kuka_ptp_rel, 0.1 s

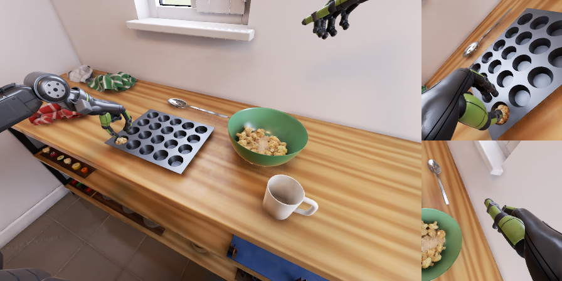R joints 121 17 -86 40 102 -84 -3, 622 -136 335, 0 -1 -100, 87 49 -1, 0, tips 64 96 80, 23 81 105, 5 84 111, -13 78 105, -32 69 91. L joints 105 86 -98 99 97 -60 -8, 464 437 65, 0 0 -100, -94 35 0, 24, tips 15 -28 125, 24 -66 126, 6 -67 125, -10 -41 63, -21 -39 57. Torso joints 281. Base. Head 15 42. Camera 102 24 437, 72 19 -67, 26 -97 0

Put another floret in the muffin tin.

L: PTP_REL {A1 3.60, A2 -2.11, A3 -3.61, A4 0.34, A5 1.44, A6 0.66, A7 -1.47}
L: GRIP(23.6)
